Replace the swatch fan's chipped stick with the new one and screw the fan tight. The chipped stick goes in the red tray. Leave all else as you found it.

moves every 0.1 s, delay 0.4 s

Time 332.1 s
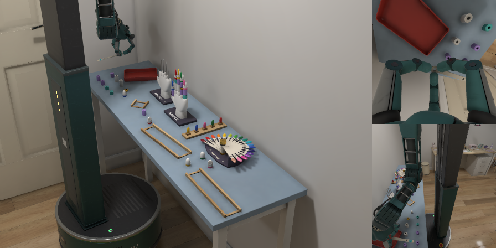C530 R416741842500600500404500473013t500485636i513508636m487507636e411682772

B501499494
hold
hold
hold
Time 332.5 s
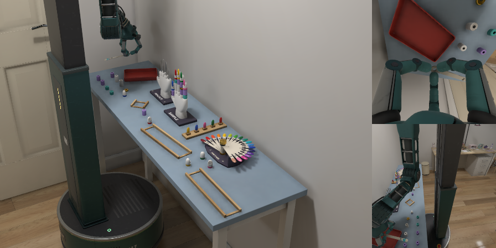C530 R424741841500600500402500480013t500485636i513508636m487507636e415682772

B500500500
hold
R503502500
R512508499500502500500
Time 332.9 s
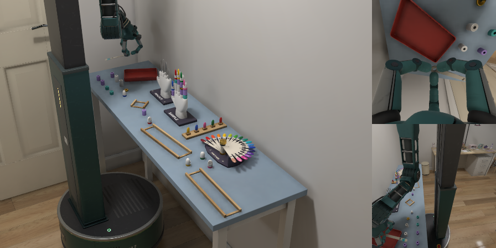C530 R424741841500600500402500480013t500485636i513508636m487507636e415682772

R522514498500504500500
R530519497500505500500
R534521497500505500500
R536522497500505499500
R535521497500505499500
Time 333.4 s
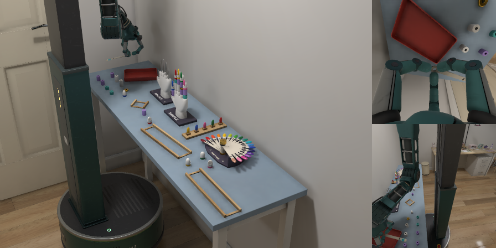C530 R426743841500600500402500481013t500485636i513508636m487507636e416682772

R531519497501504499500
R525517498501504499500
R514515499
R504513500
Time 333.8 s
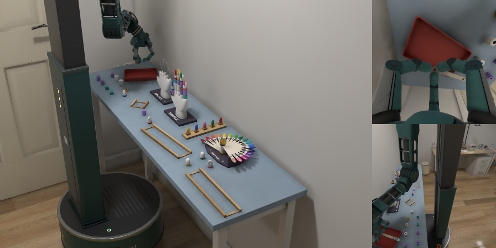C530 R440752840500600500401499489013t500485636i513508636m487507636e418682774

R500512500500500500500
R499513499
R500513500
R500512500
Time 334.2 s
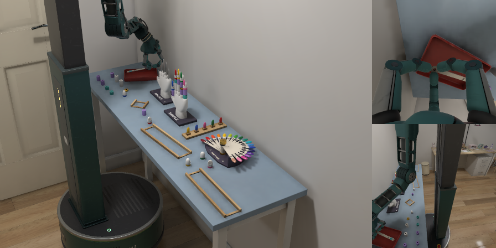C530 R451760840500600500400500494013t500485636i513508636m487507636e421681777

R500508500
R499506500
R499505499t500497502i501500500m499500500
Rt500494503i503502500m497502500
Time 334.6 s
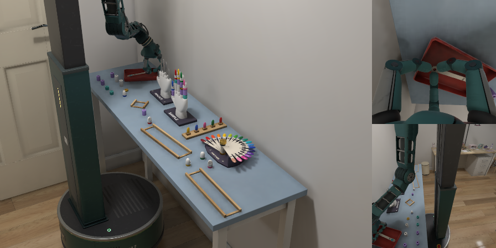C530 R451765840500600500400500494013t500485636i513508636m487507636e421680780

Rt500493503i504502500m495503500
Rt500492504i504502500
Rt500492505
Rt500492505
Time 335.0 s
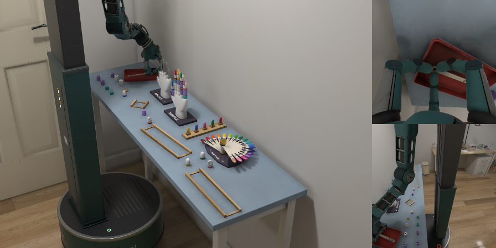C530 R451767840501600501400501494012t500487633i513508636m487507636e421680781

Rt500491506
Rt500491506
Rt500491506
Rt500492506
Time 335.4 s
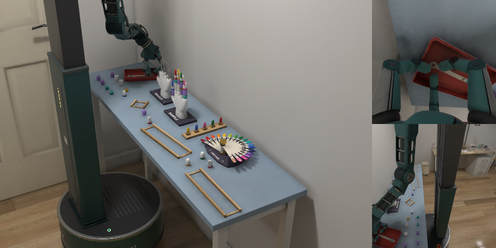C530 R451767840501600501400501494021t500484633i517510636m483510636e421680781

Rt500492506
Rt500493506
R501504498t500493506
R501501498t500493506
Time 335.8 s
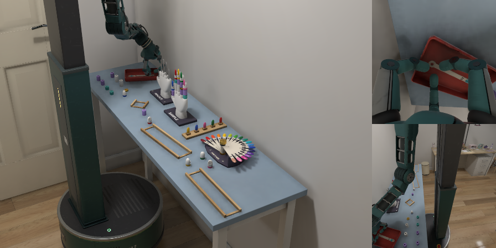C530 R451767840501600501400501494023t500481634i518510636m482510636e421680781

R500497498
R500492499
R499485499t500494501i504502500m496502500
R493477496t500495497i508505500m492505500
R486472493t500494497i511506501m489506501
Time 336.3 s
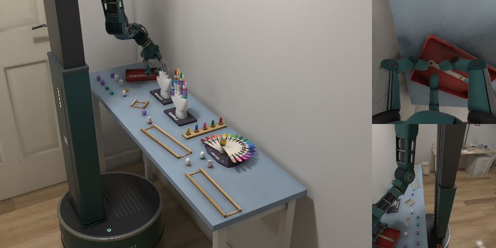C530 R451766840501600501400501494026t500477638i518510636m482510636e421680780

R482467492
R481465491t500498499i505503501m495503501
R484470492
R488478495
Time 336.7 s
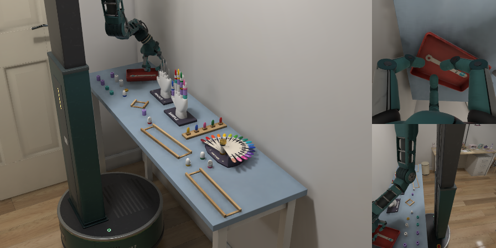C530 R450760839500600500400500494035t500470641i520512636m480512636e420681776

R494489498
R498497499
hold
hold
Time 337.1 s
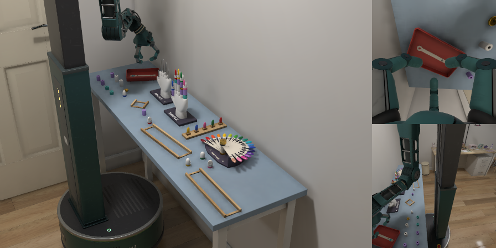C530 R442746835500600501400500494050t500467638i528516637m472516637e418683769

hold
hold
hold
hold
